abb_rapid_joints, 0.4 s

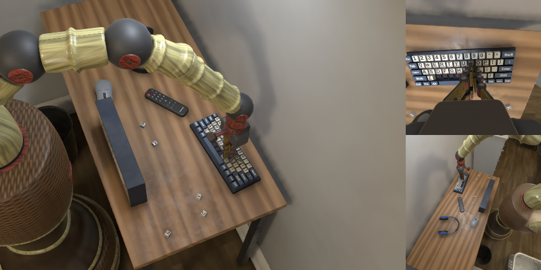R joints -3 47 30 65 1 37 -20, 715 33 49, 1 1 -100, 37 -93 0, 0. Torso joints 284. Base. Camera 456 -691 1401, 11 51 -85, 99 -13 5
MoveAbsJ [-2.5,47.0,30.0,64.8,0.7,37.3,-19.9], vmax, fine, tool0;
g_MoveTo 0.0;
Set_torso [283.7];
Set_base [0.0,0.0,0.0];

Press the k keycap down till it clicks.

MoveAbsJ [-2.5,47.7,30.0,64.5,0.7,37.5,-19.8], vmax, fine, tool0;
Set_torso [282.8];
Set_base [0.1,0.2,0.0];
